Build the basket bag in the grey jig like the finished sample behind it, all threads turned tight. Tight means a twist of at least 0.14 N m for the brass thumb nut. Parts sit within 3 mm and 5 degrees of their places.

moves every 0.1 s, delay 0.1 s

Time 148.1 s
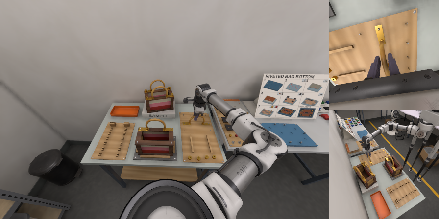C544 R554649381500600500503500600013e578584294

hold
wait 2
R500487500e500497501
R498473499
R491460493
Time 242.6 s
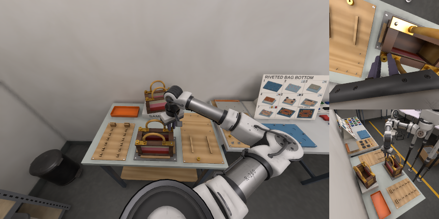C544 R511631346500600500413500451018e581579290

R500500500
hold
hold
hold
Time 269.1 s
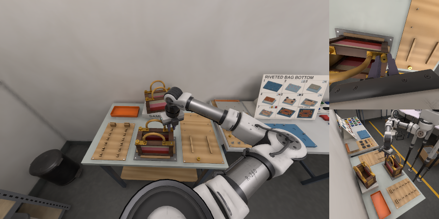C544 R511632346500600500596500528018e581576290

R501500500500524500500e500503500
R501500500500524500500
R501500500500525500500
R501500500500525500500
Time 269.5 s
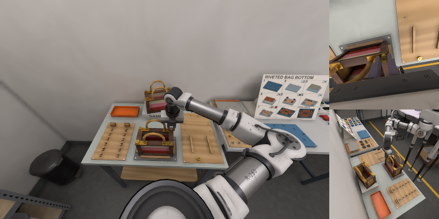C544 R511632346500600500599500490018e581577290

R501500500500524500500
R501500500500518500500
R501500500500513500500
R500500500500499500500
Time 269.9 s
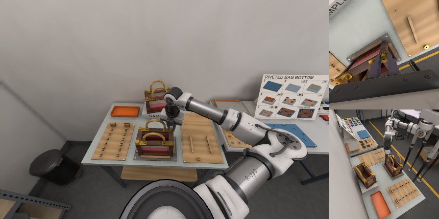C544 R511632346500600500593500464018e581576290

hold
hold
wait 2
R500500500500499500510
R500500500500499500508
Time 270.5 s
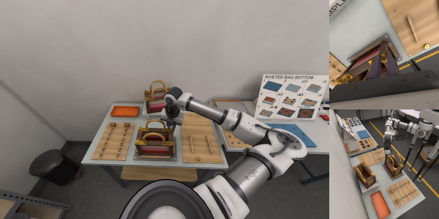C544 R511632346500600500594500465018e581576290

hold
R500500500500500500500
hold
hold
R500489500
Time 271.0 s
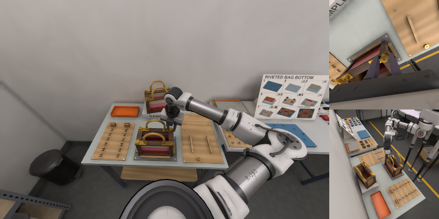C544 R511632346500600500594500465026e581576290

R500477500
R500462500
R500455499500499500508
R504456497500495500500
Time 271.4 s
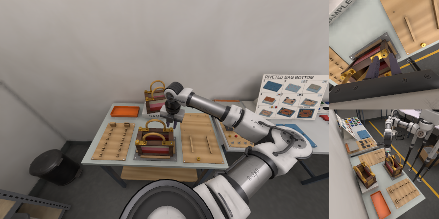C544 R511624346500600500594500465026e581572290

R509467493500489500500
R519494487500478500500
R527521481500468500500e515525471
R531536478499463500500e519535462
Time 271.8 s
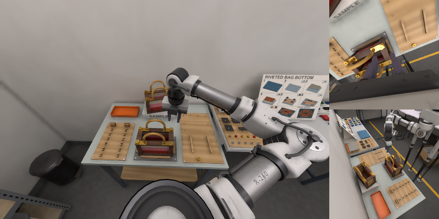C544 R515611343500600501598500481034e583567286

R532538477499462500500
R532538477500462499500
R532537477500462499500
R532537477500462500500
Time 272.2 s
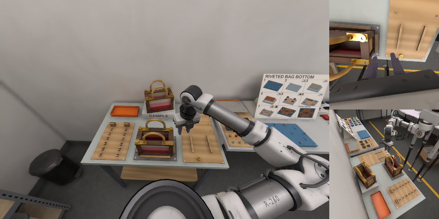C544 R527625334500600500595500532034e589579269

R532537477500461500500
R531538477500461500500
R530537477500462499500
R527533480500466499500
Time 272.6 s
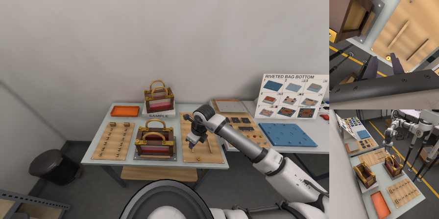C544 R542643323500600500559500581034e591588246

R522528484500471500500
R514523490500482500500
R508519495
R503512499
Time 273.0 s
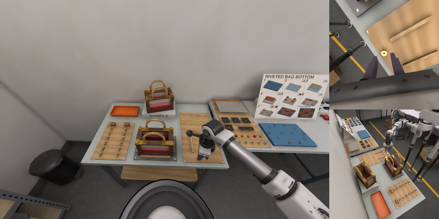C544 R549653318500600500530500596034e591590238

hold
hold
hold
R499502500500503500500
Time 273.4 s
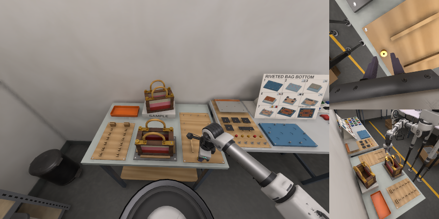C544 R550656317500600500529500596034e591591237

R499504500500507500500
R499508500500509500500
R500510500500510500500
R500514500500507500500
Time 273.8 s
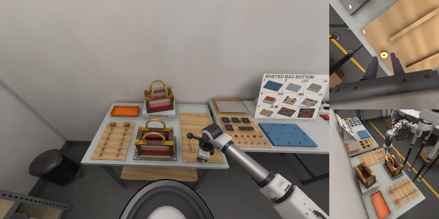C544 R550659317500600500539500592034e590593237

R500515500
R500511500e498507499
Re498505499
hold
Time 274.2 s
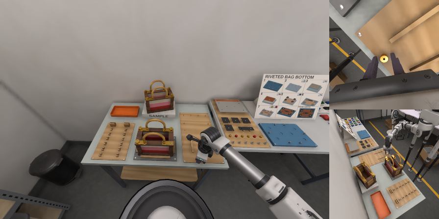C544 R550664317500600500542500591034e590596237

R500500499500500500466
R500500500
hold
hold
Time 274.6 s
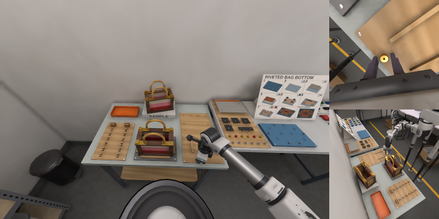C544 R550664317500600500542500591019e589597237

hold
hold
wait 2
R499489500
R497477500500497500500
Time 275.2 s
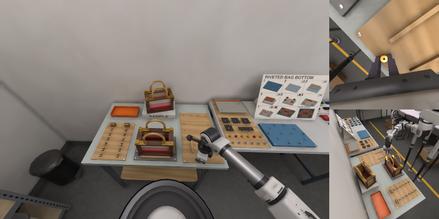C544 R550664317500600500542500591018e589597237

R491467501500484500500
R485462503500470500500e505477513
R479457504500459500500e504474520
R475456505499454500500e504475524
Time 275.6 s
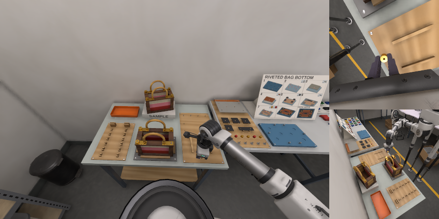C544 R545650318500600500515499599018e591590239

R473457505499452500500
R472461505500452500500
R475467505500452500500
R477473504500452500500
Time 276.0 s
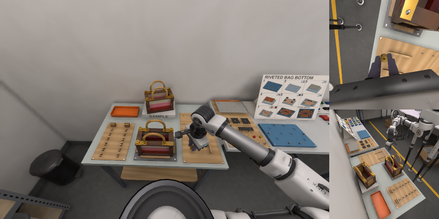C544 R534633320501600500450500586018e592580250

R477476504500452500500
R476477504500452500500
R475477505499452500500e496496530
R475477505499452500500
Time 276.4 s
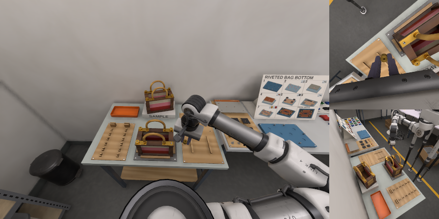C544 R524622322501600500404501527018e591574263

R475477505500452500500e493482527
R476478505500452500500e492477525
R476484504500454500500e492487525
R479493504500459500500e492501525
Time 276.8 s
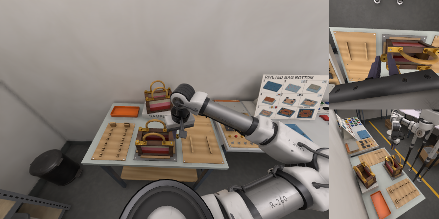C544 R515614324501600500405501469018e588568272

R487510503500474500500e496511516
R494524502500489500500e500514506
R499529500
R500524500
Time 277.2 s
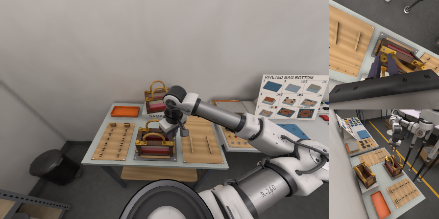C544 R510619325501600500420500441018e586571279

R500513499
R500505499
hold
hold
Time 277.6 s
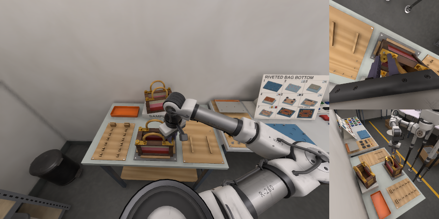C544 R510624325501600500419501441018e586574278

R500501501
R500503501500500501500
R500505500499500501500
R500506500
R500506500499501500500
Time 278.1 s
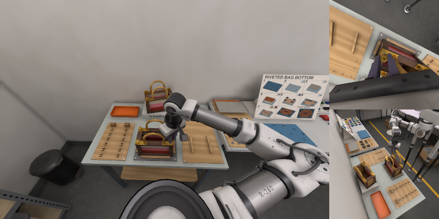C544 R510625325500600500419500441018e587575278

R500506500
R500505500
R500506500
R500506500
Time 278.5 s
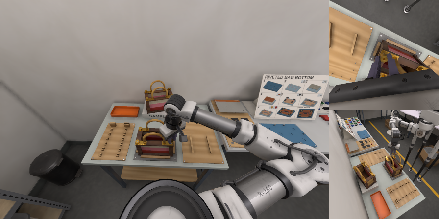C544 R510627325500600499419499442018e586576278

R500506500
R500505500
R500506500
R500506500
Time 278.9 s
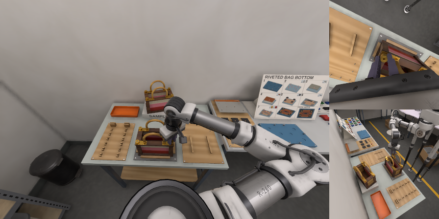C544 R510630325500600499419499442018e587577278

R500506500
R500504500
hold
R500500500
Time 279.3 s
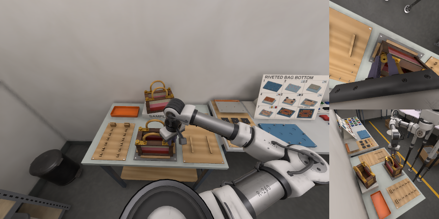C544 R510632325500600499419499442018e587578278

hold
hold
hold
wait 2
R500500500501507500500
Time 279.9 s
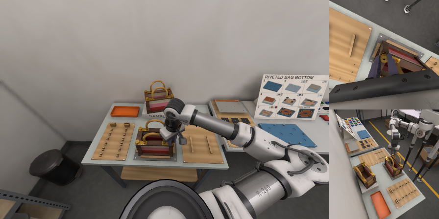C544 R510631325500600499419499442018e587578278

R501501500501517500500
R501501500501533500500
R501501500500547499500
R501501500500556499500
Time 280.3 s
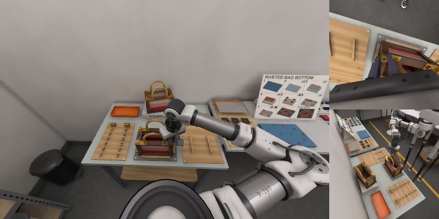C544 R510631325500600500405500470018e587577277

R501501500500558500500e500499501
R501501500500558500500
R501501500499557500500
R501501500499558500500
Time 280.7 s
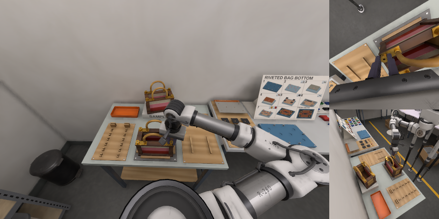C544 R510633325500600500412500548018e587577277

R501501500500558500500
R501501500500558500500
R501501500499557500500
R501501500499558500500
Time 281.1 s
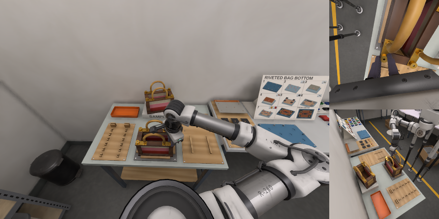C544 R510632325500600500464500593018e587575277

R501501500499558500500e499497500
R501501500499558499500
R501501500499557499500e500496501
R501501500500558500500
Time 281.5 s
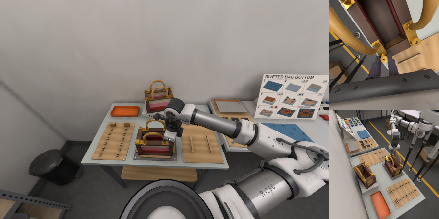C544 R510630325500600500542500591018e587571277

R501501499500558500500
R501501499499558500500e499496500
R501501499499557500500
R501501499499557500500
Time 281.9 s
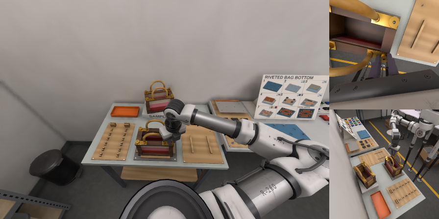C544 R510632325500600500597500523018e587570277

R501501499499558500500e499495500
R501501499499558500500
R501501499499558500500
R501501499499558500500e499494500
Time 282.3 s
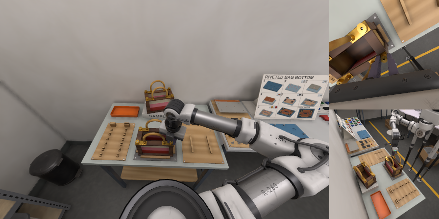C544 R510631325500600500589500454018e586568277

R501501499499558500500
R500501499499557500500
R500501500499554500510e499495501
R500501500499536500507
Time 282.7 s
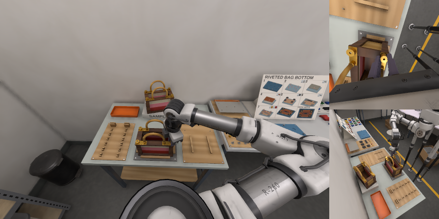C544 R510632325500600500529500404018e586565277

R501501500500512500500
R501501500500480500500
R500501500500455500500
R500500500500443500500
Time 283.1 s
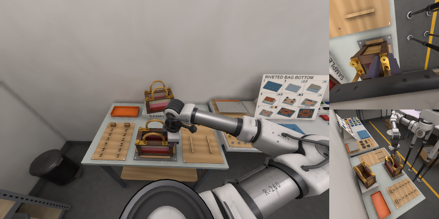C544 R510632325500600500517500401025e586565277

R500500500500441500500
R500500500500441500500e501510501
R499500500500440500500
R500500500500440500500
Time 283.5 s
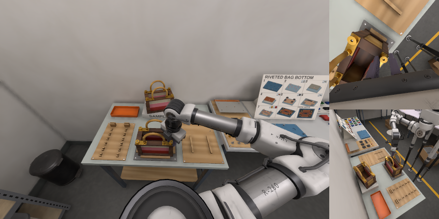C544 R510632325500600500578500437025e586568277

R500500500500440500500
R500500500500441500500
R500500500501441500500
R500500500501441500500e500507500
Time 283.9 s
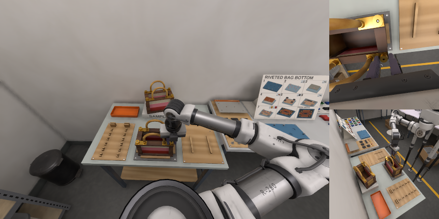C544 R510632325500600499599500516025e586570277

R500500500500440500500
R500500500500440500500
R500500500500441500500
R500500500500441500500
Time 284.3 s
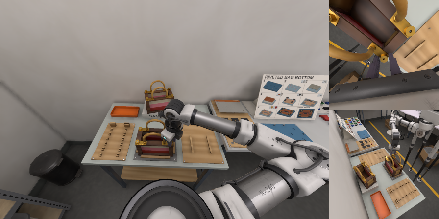C544 R510632325500600500554500584025e587572277

R500500500500440500500
R500500500500440500500e501509500
R500500500500441500500
R500500500500441500500
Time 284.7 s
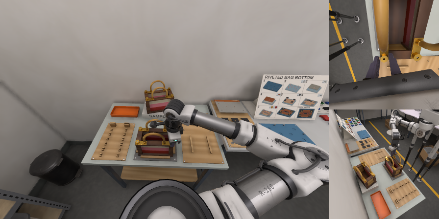C544 R510632325500600500474500596025e587575277

R500500500500441500500
R500499500500440500500
R500500500500440500500
R500500500500441500500e500507500
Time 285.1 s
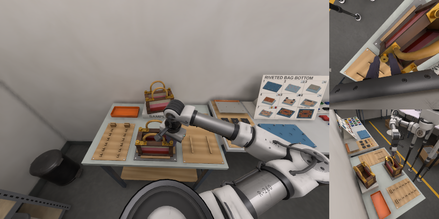C544 R510632325500600500411500545025e587576278

R500500500500441500500
R500500500500441500500
R500499500500444500485
R500500500500463500500
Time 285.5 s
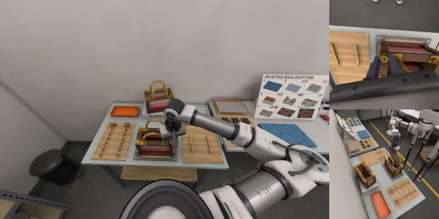C544 R510632325500600500407500464025e587578278

R500500500500484500500
hold
hold
hold
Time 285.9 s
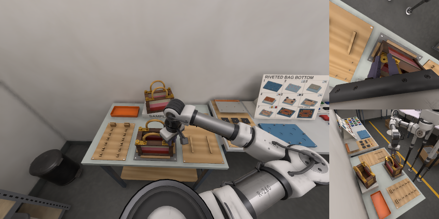C544 R510632325500600500424500436018e587578278

hold
hold
R500500500500523500500
R500500500500546500500
R500500500500559500500e500499500
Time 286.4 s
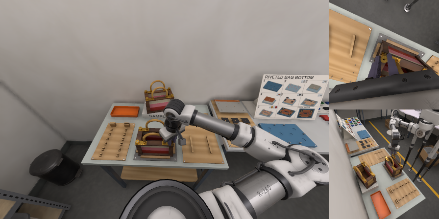C544 R510632325500600500412500452018e587578278

R501500500500559500500
R501500500500559500500
R501500501500560500500
R501500501500560500500
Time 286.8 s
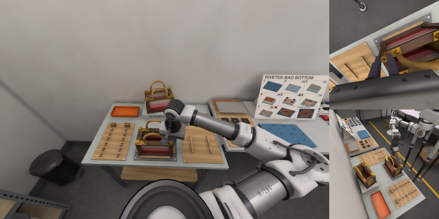C544 R510632325500600500409500542018e587576277

R501500500500560500500e499496500
R501500500500559500500
R501500500500559500500
R501500500499560500500e500497500
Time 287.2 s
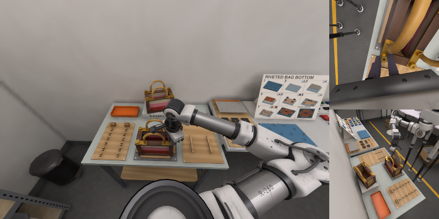C544 R510631325500600500461500592018e587574277

R501500500499560500500
R502500500499560500500
R502500500500559499500
R502500500499559499500e500495500
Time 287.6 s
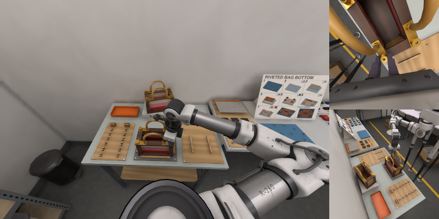C544 R510632325500600500551500586018e587572277

R501500499499560500500
R501500499500560500500
R501501499500559499500e500494500
R501501499499559499500
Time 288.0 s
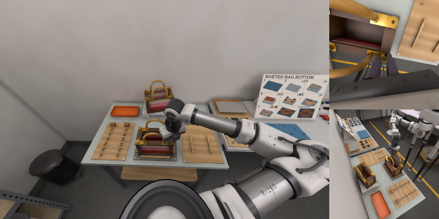C544 R510631325500600501596500529018e587570277

R501501499499560500500
R501501499499560500500
R501501499499559500500e499494500
R501501499499559500500
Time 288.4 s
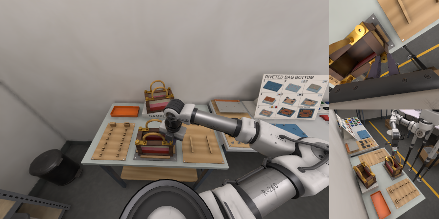C544 R510631325500600500586500449018e586568277

R500501499499560500500e500496500
R500501499499560500500
R500501499499556500510
R500501500499537500507
